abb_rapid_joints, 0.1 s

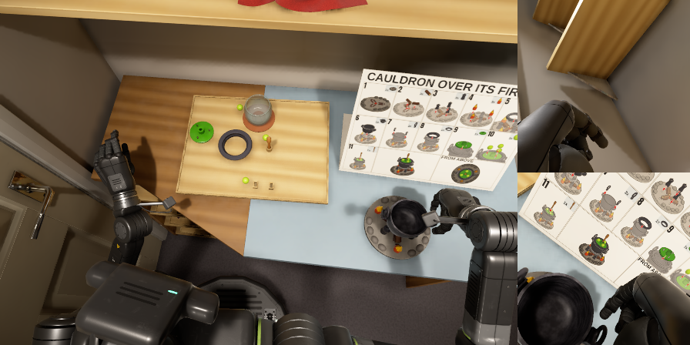R joints 140 107 -99 107 83 -95 7, 326 -562 117, -15 2 -99, 98 -15 -15, 25, tips 15 19 125, 15 75 126, 6 43 74, -10 40 66, -22 39 60. L joints 17 14 -21 133 -59 -47 53, 521 213 154, 94 26 -24, -23 -9 -97, 22, tips 15 -21 124, 15 -72 125, 7 -43 74, -10 -40 66, -22 -39 60. Torso joints 187. Base. Camera 120 -179 927, 37 4 -93, 1 -100 -4
T_ROB_R: MoveAbsJ [140.1,107.5,-98.7,106.9,83.2,-94.9,6.8], vmax, fine, tool0;
T_ROB_R: g_MoveTo 24.9;
T_ROB_R: Set_thumb [15.1,18.9,124.8];
T_ROB_R: Set_index [15.2,74.5,126.0];
T_ROB_R: Set_middle [6.0,43.1,74.1];
T_ROB_R: Set_ring [-10.1,40.0,65.7];
T_ROB_R: Set_little [-21.7,39.2,59.6];
T_ROB_L: MoveAbsJ [16.9,14.3,-20.7,133.3,-58.6,-47.0,52.8], vmax, fine, tool0;
T_ROB_L: g_MoveTo 21.9;
T_ROB_L: Set_thumb [14.6,-20.8,124.0];
T_ROB_L: Set_index [15.1,-72.3,125.3];
T_ROB_L: Set_middle [6.6,-43.2,74.0];
T_ROB_L: Set_ring [-10.1,-40.0,66.1];
T_ROB_L: Set_little [-21.5,-39.3,59.5];
Set_torso [186.9];
Set_base [0.0,0.0,0.0];

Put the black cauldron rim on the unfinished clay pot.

T_ROB_R: MoveAbsJ [140.3,106.1,-97.0,106.0,83.8,-96.6,7.0], vmax, fine, tool0;
T_ROB_R: g_MoveTo 24.8;
T_ROB_R: Set_thumb [15.1,18.5,124.8];
T_ROB_R: Set_index [15.1,74.2,125.9];
T_ROB_R: Set_middle [6.0,43.2,74.3];
T_ROB_R: Set_ring [-10.1,40.0,65.8];
T_ROB_R: Set_little [-21.3,39.4,58.8];
T_ROB_L: g_MoveTo 22.4;
T_ROB_L: Set_thumb [14.8,-21.7,123.8];
T_ROB_L: Set_index [14.9,-72.3,125.3];
T_ROB_L: Set_middle [6.6,-43.3,74.2];
T_ROB_L: Set_ring [-10.2,-40.0,65.4];
T_ROB_L: Set_little [-20.9,-39.3,59.0];
